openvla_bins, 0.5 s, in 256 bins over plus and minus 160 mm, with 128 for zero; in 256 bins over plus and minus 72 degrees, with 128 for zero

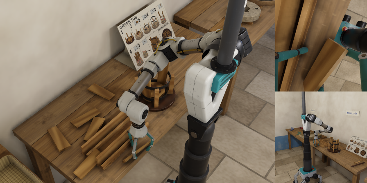R 6 293 1747, 1 71 70, 65 53 -55, 74, tips 0 -47 199, 36 21 199, -36 21 200. Base. Camera 1459, 0 -70 -71

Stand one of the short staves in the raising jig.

125 126 132 128 128 128 104 128 130 128 128 128 128 128 128 128 128 128 128
